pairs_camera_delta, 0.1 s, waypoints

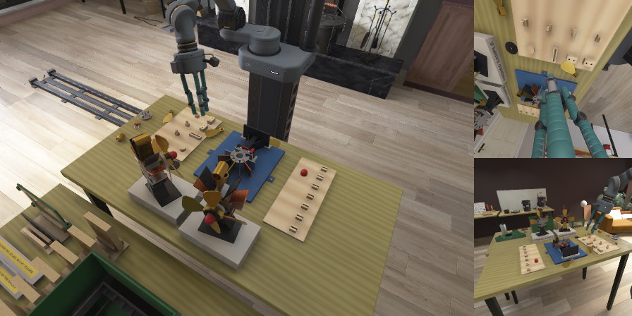R -128 -171 996, 15 87 46, -33 -40 86, 37. Base. Camera 745, 1 -69 -73

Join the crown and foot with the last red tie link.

position x=-50 y=-5 z=+20 rotation rx=-3.2 ry=+2.3 rz=+2.7 | base forward=+0 left=+0 turn_left=+0.0
